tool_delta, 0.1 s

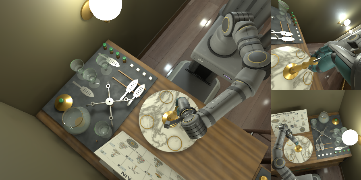R 182 811 209, -1 100 0, 10 1 99, 25, tips 12 20 105, 20 58 105, 5 59 105. Base. Camera 1044, 0 94 34, 100 0 0

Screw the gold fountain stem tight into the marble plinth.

R499501500499499503485t501512497i500495499m501493498 B500500500
